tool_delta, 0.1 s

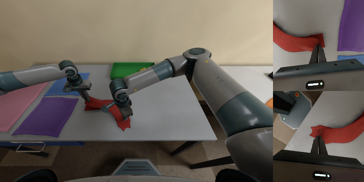R -69 559 271, 0 100 0, -52 0 86, 3. L -340 561 409, 0 100 0, -100 0 -9, 4. Base. Head 0 49. Camera 1423, 0 75 66, 100 0 0

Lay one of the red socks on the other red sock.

R507495519500500500501 L508505519500500500502 B500500500
